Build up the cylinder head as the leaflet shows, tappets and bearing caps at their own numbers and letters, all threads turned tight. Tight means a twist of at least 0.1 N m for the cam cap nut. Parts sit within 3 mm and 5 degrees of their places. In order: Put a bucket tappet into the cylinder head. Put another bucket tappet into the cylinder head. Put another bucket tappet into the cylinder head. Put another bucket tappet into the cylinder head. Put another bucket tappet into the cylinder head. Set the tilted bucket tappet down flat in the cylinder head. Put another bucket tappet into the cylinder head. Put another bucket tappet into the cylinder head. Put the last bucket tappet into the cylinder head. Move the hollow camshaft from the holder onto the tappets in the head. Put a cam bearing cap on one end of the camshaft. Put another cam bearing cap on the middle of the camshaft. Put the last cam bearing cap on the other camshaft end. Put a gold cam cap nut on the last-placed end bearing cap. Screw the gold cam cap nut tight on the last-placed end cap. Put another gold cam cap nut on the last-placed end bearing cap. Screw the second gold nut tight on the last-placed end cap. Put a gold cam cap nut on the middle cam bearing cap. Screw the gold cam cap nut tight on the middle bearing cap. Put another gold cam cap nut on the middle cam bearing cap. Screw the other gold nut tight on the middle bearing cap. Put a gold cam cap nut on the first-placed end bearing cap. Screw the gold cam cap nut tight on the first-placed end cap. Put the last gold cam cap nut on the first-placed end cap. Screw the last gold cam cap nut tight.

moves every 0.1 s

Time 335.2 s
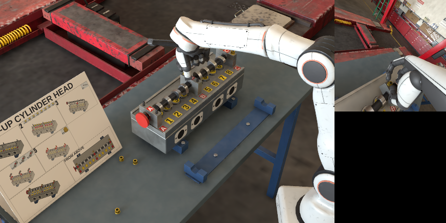C542 R521744566500600500521500598000t511553654i538576655m509563600r486560589l469558580e596658467

Rt507508498i495492497
Rt507505499
Rt507505498i496496498
Rt508505497i495496497
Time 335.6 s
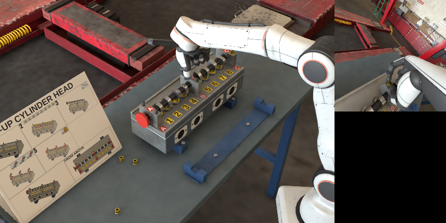C542 R521743566500600500521500598000t514552655i535576657m509563600r486560589l469558580e597658467

Rt509505497i495496497
Rt509505496i495495496
Rt509506496i496495496
Rt508507496i496494496
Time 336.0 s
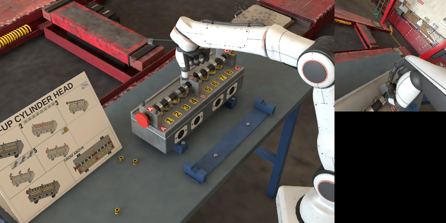C542 R521743566500600500521500598000t521550655i529579657m509563600r486560589l469558580e597658467

Rt507507497
Ri499494497
Rt503499500i499501500
Rt502496500i499504500
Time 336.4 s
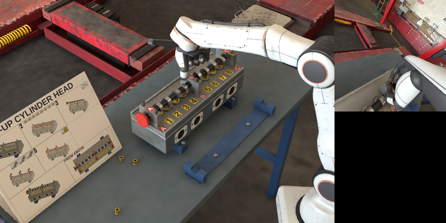C542 R521743566500600500521500598002t526549655i526581657m509563600r486560589l469558580e597658467

Rt501495499i499505499
Rt496497499i503503499
Rt490500500i508500500
Rt486504500i511496500
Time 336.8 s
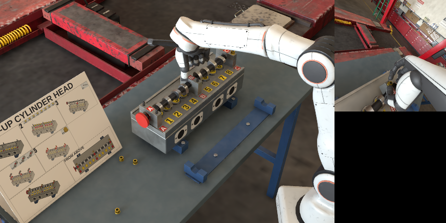C542 R521744566500600500521500598007t519545654i532584656m509563600r486560589l469558580e596658467

Rt488506500i509494500
Rt495507500i504494500
Rt502508499i498493498
Rt507509498i495492497
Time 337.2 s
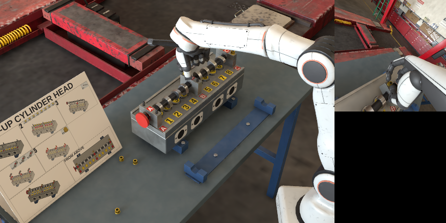C542 R521744566500600500521500598000t512554654i537575655m509563600r486560589l469558580e596658467

Rt507506499
Rt507505499i497496499
Rt507504498i496496498
Rt508504497i496497497
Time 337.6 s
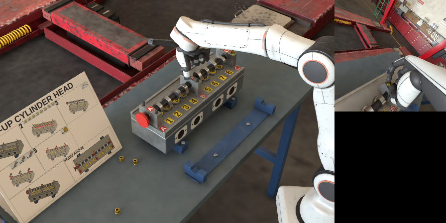C542 R521743566500600500521500598000t514553655i535576656m509563600r486560589l469558580e597658467

Rt509504497i496496497
Rt509505497i495496497
Rt509506497i495496497
Rt508506497i496495497
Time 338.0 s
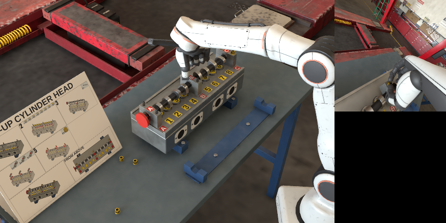C542 R521743566500600500521500598000t521550655i527579656m509563600r486560589l469558580e597658467

Rt508507496
Rt504499499i499501500
Rt502497499i499504500
Rt501495499i499506500
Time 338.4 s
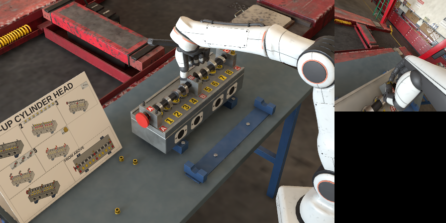C542 R521744566500600500521500598004t526547654i526582656m509563600r486560589l469558580e596658467

Rt498496500i501504500
Rt493499500i506501500
Rt488503500i511497500
Rt487506500i511494500
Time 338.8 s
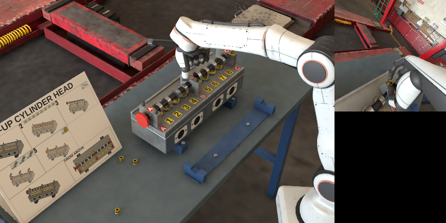C542 R521744566500600500521500598005t516547654i535583657m509563600r486560589l469558580e596658467

Rt492507500i506494500
Rt500507499i500493498
Rt506508498i496492497
Rt507508498i495492497
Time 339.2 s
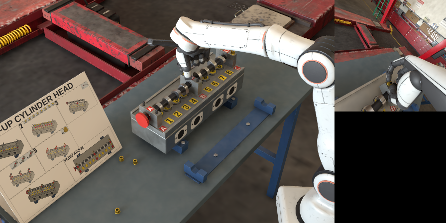C542 R521744566500600500521500598000t513554654i536574655m509563600r486560589l469558580e596658467

Rt506505499i496496499
Rt507505498
Rt508505497i496497497
Rt508505497i496497497
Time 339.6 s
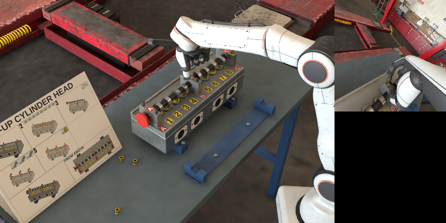C542 R521743566500600500521500598000t516552655i533577657m509563600r486560589l469558580e597658467

Rt508505497i495496497
Rt509505497i496496497
Rt509506497i496495497
hold
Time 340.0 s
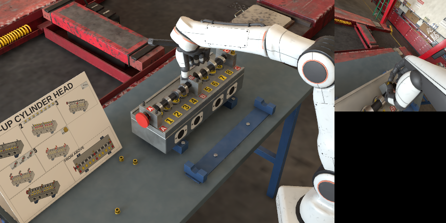C542 R521743566500600500521500598000t523550655i527579657m509563600r486560589l469558580e597658467

Rt506507496
Rt502498499i499503500
R500500499t502495499i499506500
Rt500495500
